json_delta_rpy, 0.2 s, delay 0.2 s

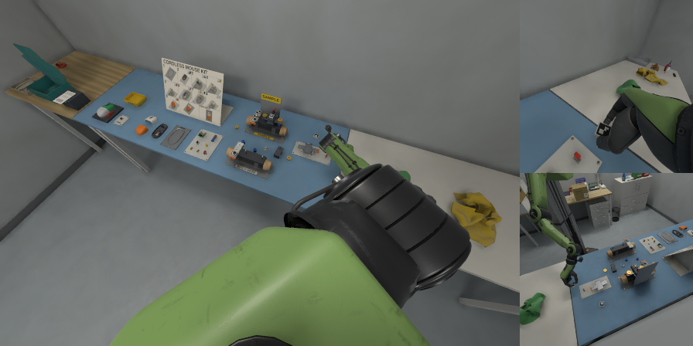R 320 -661 104, 25 -26 -93, -63 -78 5, 13, tips 15 27 124, 15 65 126, 7 45 63, -10 43 55. Base. Camera 105 -36 842, 40 -26 -88, -54 -84 0

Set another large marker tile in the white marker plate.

{"arm": {"position": {"x": 8.1, "y": 6.7, "z": 9.4}, "rotation": {"roll": 0.8, "pitch": -0.3, "yaw": -8.4}, "grip": 0.00}}
